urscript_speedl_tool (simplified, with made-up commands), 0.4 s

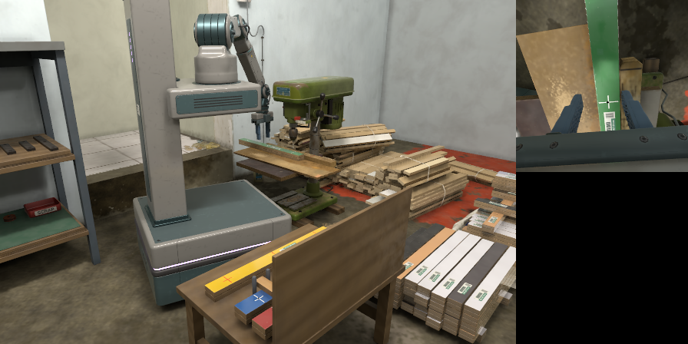R 21 457 1863, 4 100 -4, 74 0 67, 52. Base. Camera 831, 0 33 94, 100 1 0

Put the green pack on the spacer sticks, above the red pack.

speedl(in_tool([-0.010, 0.009, 0.038, 0.00, 0.00, 0.00]), a=5)
rq_move(133)
set_base([0.000, 0.000, 0.000])
